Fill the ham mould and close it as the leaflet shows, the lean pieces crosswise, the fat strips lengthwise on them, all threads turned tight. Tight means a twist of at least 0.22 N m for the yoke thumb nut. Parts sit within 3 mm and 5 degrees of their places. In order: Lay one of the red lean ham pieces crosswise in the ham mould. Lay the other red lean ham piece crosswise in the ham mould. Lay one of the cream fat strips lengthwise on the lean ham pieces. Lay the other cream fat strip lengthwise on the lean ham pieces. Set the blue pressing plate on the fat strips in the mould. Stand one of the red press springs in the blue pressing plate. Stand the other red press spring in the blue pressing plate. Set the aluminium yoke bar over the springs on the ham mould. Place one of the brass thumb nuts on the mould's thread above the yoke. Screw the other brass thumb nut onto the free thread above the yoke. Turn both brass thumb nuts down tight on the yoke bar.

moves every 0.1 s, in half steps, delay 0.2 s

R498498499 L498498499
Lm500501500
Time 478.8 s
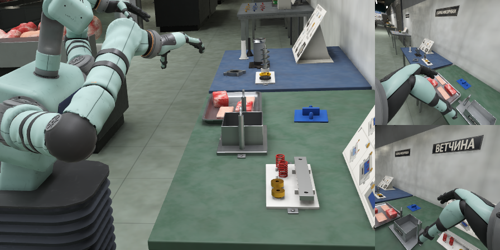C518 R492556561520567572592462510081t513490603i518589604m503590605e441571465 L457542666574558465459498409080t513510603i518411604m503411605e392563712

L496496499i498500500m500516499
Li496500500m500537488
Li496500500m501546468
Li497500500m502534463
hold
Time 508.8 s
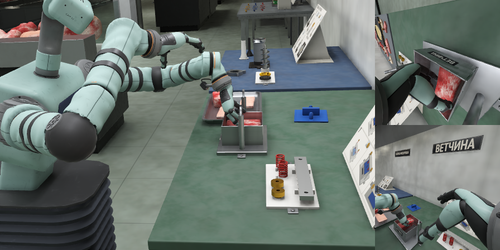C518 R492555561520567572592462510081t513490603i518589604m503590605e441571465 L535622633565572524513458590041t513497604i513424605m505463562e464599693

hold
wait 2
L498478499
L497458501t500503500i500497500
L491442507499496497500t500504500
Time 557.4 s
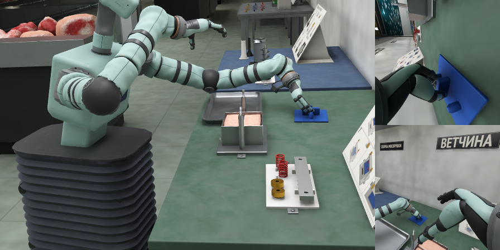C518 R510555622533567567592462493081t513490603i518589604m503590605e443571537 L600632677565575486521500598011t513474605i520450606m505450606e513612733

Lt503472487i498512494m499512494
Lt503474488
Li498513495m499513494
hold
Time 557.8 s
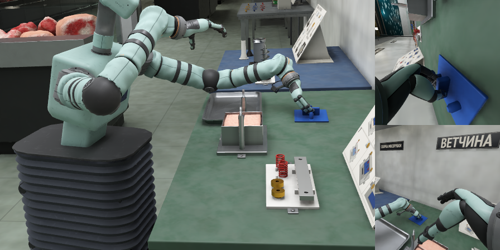C518 R510556622533567567592462493081t513490603i518589604m503590605e443571537 L600632677565575486521500598008t513472604i520451605m505451605e513612733

hold
L496478499
L491456495
L471442481
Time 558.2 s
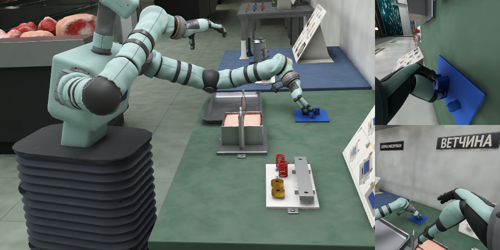C518 R510555622533567567592462493081t513490603i518589604m503590605e443571537 L600632677565575486521500598008t513471604i520450605m504451605e513612733

L449436464
L433438452500498500500
L426444445
L423448442498498499500
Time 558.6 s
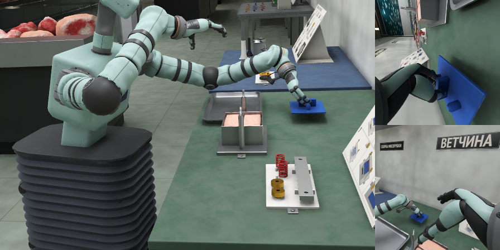C518 R510555622533567567592462493081t513490603i518589604m503590605e443571537 L594621673565575486521500598008t513471604i520450605m504451605e513610736

R498498499 L422446441
L423446442500498500500
L423448442
L421448443
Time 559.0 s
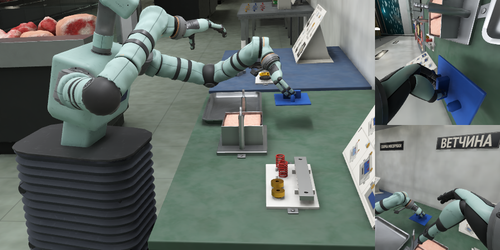C518 R510556622533567567592462493081t513490603i518589604m503590605e443571537 L578610660566574487519500598008t513471604i520450605m504451605e514608738

L423446444499500502500t502475489i497514494
L423446442499498502500
L423450442500498500500e516470451
L420460440500498500500
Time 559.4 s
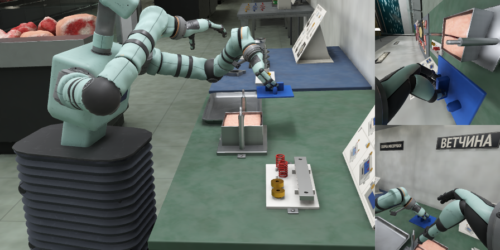C518 R510556622533567567592462493081t513490603i518589604m503590605e443571537 L561599647566575488518500598008t513471604i520450605m504451605e517602733

L418474440
L425510444500498500500
L438546454
L459564472
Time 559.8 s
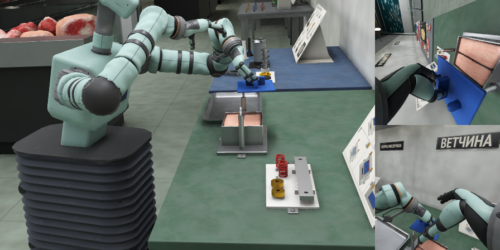C518 R510556622533567567592462493081t513490603i518589604m503590605e443571537 L544591634566575490516500599008t513471604i520450605m504451605e520594722

L477570487
L491556497t501475489m501512494e485552501
L496534500
L497514503
